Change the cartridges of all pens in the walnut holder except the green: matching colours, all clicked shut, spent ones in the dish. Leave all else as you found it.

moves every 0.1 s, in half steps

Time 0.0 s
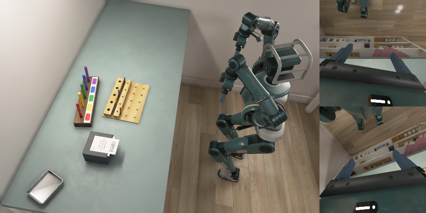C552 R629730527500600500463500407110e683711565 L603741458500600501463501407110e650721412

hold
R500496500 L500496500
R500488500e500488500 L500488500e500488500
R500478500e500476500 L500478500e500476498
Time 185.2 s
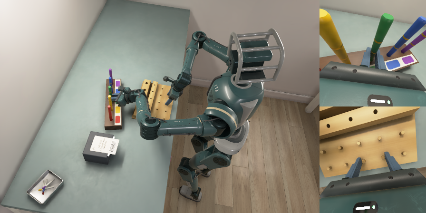C552 R536799492467594507519499598067e579733558 L449785482417546530534501594014e508731396

hold
hold
hold
R492500500 L492500500
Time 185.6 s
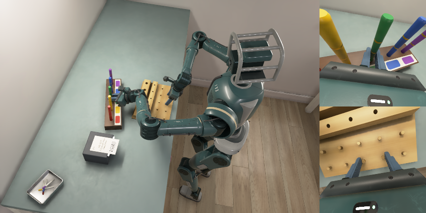C552 R536799492467594507519499598067e579733558 L449785482417547530534501594014e508731396

R480500501 L482500501
R462500502 L462500502
R444500501 L446502505
R430500502 L432502506
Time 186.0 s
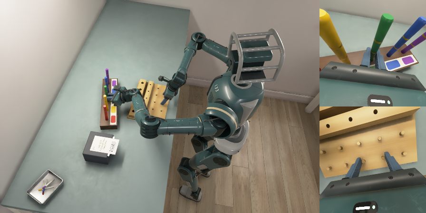C552 R527799493467594508519499598067e577734556 L442785482417547530534501594014e508732398

R418500502 L422502506
R414498503 L416502504
R414500501 L418502506
R414500503 L418504506
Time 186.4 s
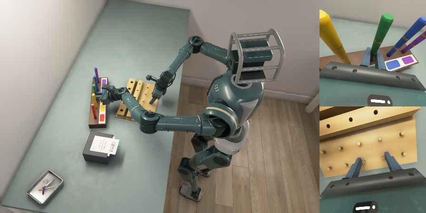C552 R509799493467594508519499598067e573736549 L425785484417547530534500594014e507734405

R416500502 L420504504498500500500
R424498502 L428504504
R436498501 L438504503
R454500500 L456504502
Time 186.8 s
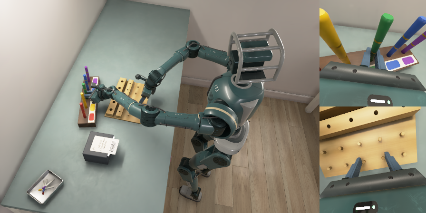C552 R495799494467594507519499598067e568737540 L412785485417548530534501594014e507736416

R470500502 L472504501
L484504501
R494500500
hold
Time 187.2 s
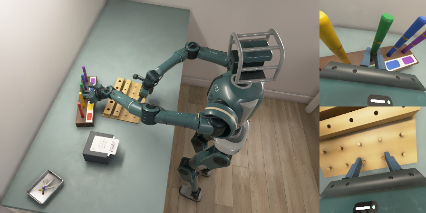C552 R492799494467594508519499598067e567738538 L410785485417547530534501594014e508738419

hold
hold
hold
hold
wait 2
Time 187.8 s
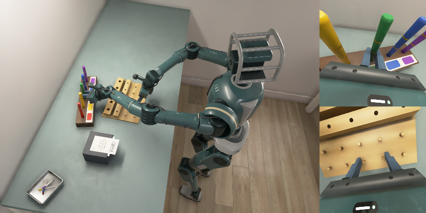C552 R492799494467594508519499598067e567738538 L410785485417547530534501594014e508738419

R500500500500500500523 L496504500500498500530
hold
hold
hold
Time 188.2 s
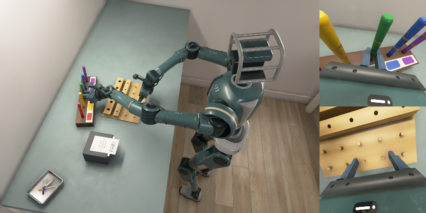C552 R492799494467594508519499598090e567738538 L410785485417548529533501594015e508738420

hold
hold
L502500502
hold
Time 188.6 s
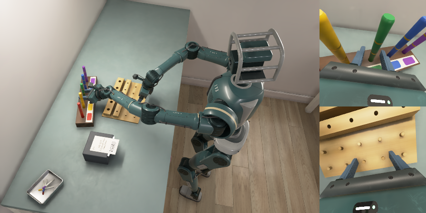C552 R492799494467594508519499598090e567738538 L409786485417547529533501594044e508738420

hold
hold
hold
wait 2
L502500498
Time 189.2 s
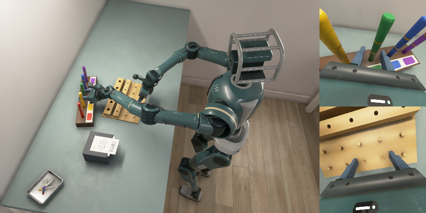C552 R492799494467594508519499598090e567738538 L409786485417547529533501594044e508738420

R500492500 L512498495
R500478500 L530496490e496476462
R504458500 L551484483
R514438497 L571464474
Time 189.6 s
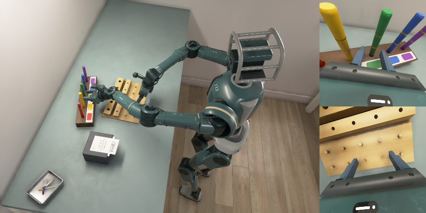C552 R492794494467594508519499598090e567735538 L415784483417547529533501594044e507734413

R530424494 L581448472
R546418490 L581434472
R557422489 L577430474500500500500
R561430489 L573426476
